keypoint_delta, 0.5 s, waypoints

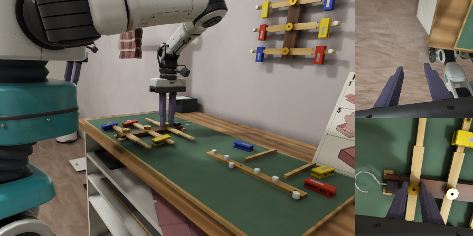R -30 234 894, 0 100 0, -82 0 -58, 25. L -478 139 1107, -15 97 -20, 80 0 -59, 45. Base. Camera 279, 1 23 97, 100 -4 0

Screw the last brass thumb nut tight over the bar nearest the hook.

R500498500512500509488500491 L500500500 B500500500
